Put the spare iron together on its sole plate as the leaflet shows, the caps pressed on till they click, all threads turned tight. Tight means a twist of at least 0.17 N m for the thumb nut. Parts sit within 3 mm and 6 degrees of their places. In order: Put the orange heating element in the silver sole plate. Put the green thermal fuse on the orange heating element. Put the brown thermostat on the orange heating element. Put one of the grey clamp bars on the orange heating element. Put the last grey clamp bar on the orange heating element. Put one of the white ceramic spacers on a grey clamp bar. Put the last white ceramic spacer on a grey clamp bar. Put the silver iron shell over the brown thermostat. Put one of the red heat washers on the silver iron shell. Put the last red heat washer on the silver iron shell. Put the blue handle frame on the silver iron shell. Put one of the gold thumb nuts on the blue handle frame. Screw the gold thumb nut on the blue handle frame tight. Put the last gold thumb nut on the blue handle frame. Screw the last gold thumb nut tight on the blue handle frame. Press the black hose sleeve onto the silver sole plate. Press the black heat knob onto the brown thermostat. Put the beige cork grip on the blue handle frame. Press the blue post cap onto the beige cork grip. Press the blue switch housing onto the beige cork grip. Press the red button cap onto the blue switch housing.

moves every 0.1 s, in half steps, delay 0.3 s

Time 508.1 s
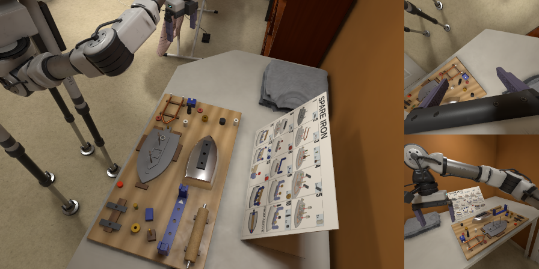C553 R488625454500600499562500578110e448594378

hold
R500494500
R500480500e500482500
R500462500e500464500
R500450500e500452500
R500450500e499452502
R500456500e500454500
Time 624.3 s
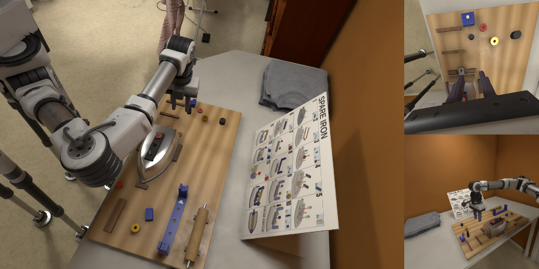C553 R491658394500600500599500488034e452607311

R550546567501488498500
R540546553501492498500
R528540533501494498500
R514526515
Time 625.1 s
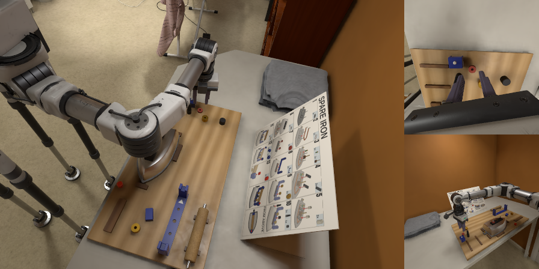C553 R508673416500600500600500500034e470615333

hold
R501512498
R501526498
R501544498
R501552498
R501548498498500499500
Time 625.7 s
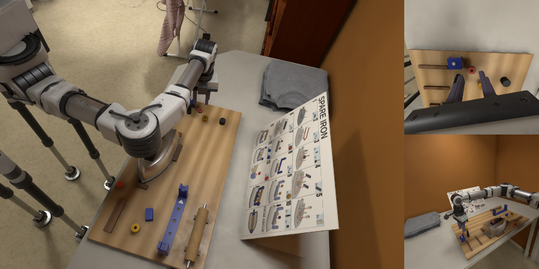C553 R508675416500600500600500500034e470615333

R501532498
R500516500
hold
hold
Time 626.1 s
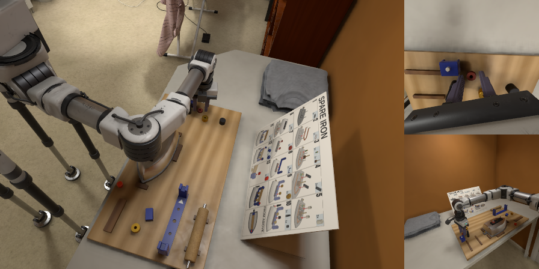C553 R508684416501600499600499500034e471620333

R500500500500500500477
hold
hold
hold
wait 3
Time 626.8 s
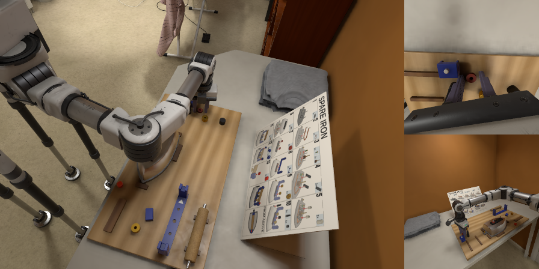C553 R508685416501600499600499500027e471621333

hold
R500482500
R498462499
R493436490500502500500
R485420476
R474414458500506500500e474462461
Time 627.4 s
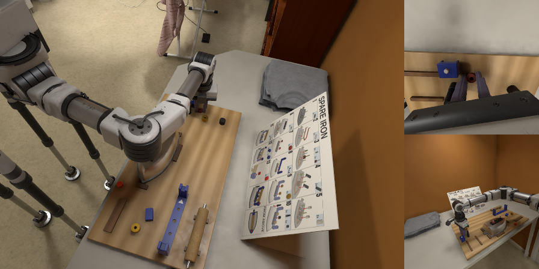C553 R508684416501600499600499500021e471620333

R465420444500508503500e466470449
R457436430500508503500
R450448423499508502500
R445462416499510502500
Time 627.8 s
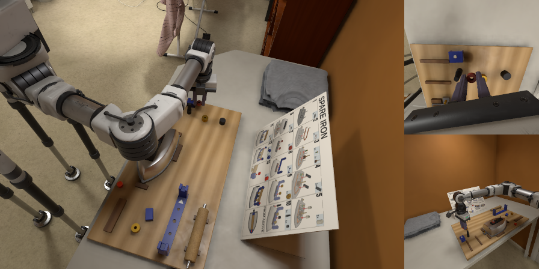C553 R506669411501600500600499498021e468613329

R445470414500510500500
R446480409500510500500
R444486408499510502500
R443492410500512503500
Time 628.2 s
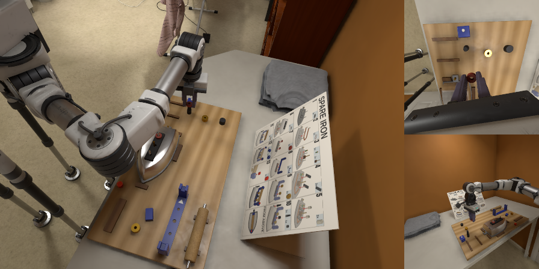C553 R496658396501600500600499492021e457608315

R444498411500512503500
R444504408499510502500
R444510408499510502500
R446518415499510502500
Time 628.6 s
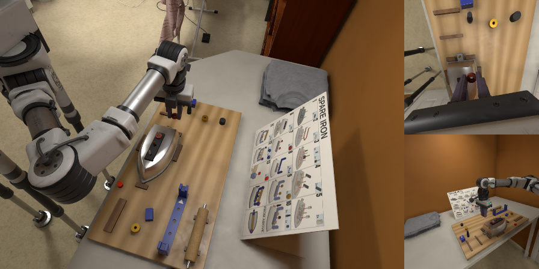C553 R484654378500600500599500485021e439608300

R452522424500510500500e397514468
R466524445500506500500e419490482
R480522467500504500500e449486492
R492514487
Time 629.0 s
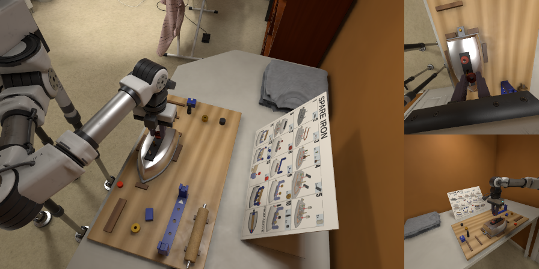C553 R473656360500600500597500477021e417611290

R498506496
hold
hold
hold
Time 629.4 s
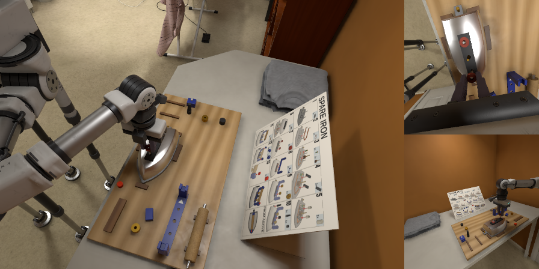C553 R468660352500600500597500474021e405610287

hold
R500502500
R500506500
R502508501
R502510501
R502510501
R500510500
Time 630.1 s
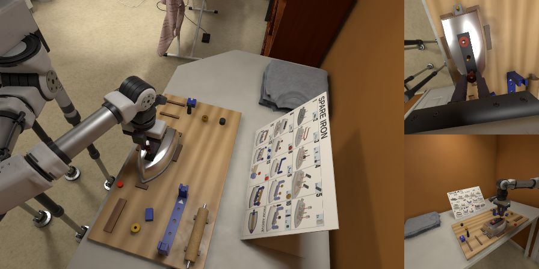C553 R468661352500600500597500474021e405610287

R500510500
R500508500
hold
hold
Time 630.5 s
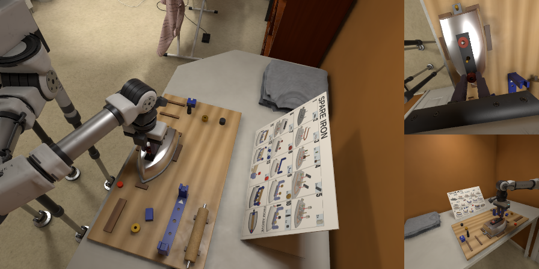C553 R468663352500600500597500474021e405611287

hold
R500506500
R500512500
R500520500
R500522500
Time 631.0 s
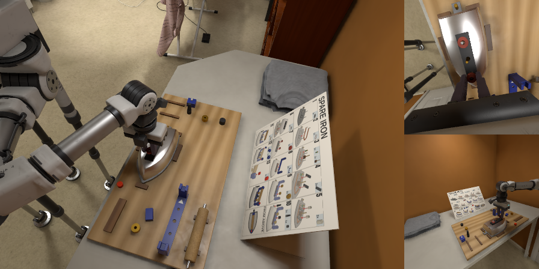C553 R468664352500600500597500474021e405612287

R500518500
R500512500
hold
hold
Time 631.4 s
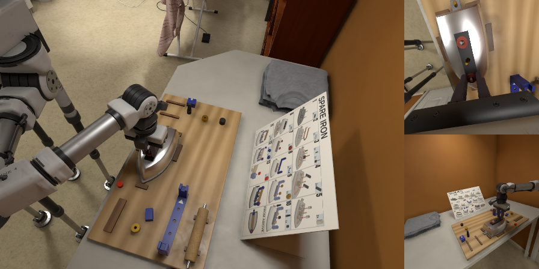C553 R468668352500600500597500474021e405614287

R500502500500500500510
hold
hold
hold
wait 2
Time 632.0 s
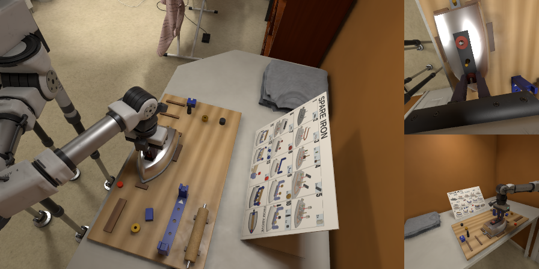C553 R468669352500600500597500474021e405614287

R501496498500500500511
R501482496
R503464492
R512446474
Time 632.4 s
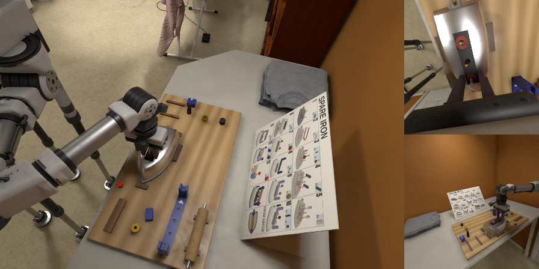C553 R468669352500600500597500474031e405614287

R524436451
R536446425
R542464411
R545486404
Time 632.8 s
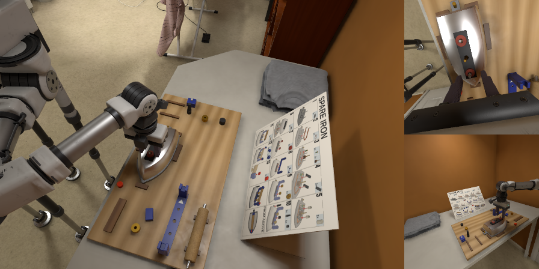C553 R469663350500600500597500474042e404611287

R547498400
R549512402
R548522403
R543532410497502500500
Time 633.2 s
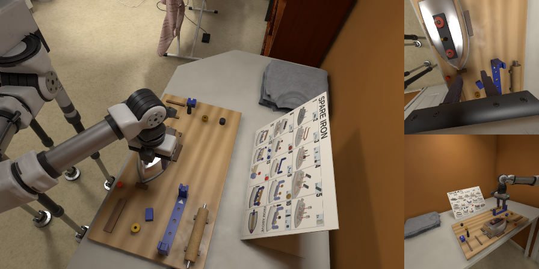C553 R477654333500600501597500474042e400609287

R537536420
R529536444
R517532468
R507518488
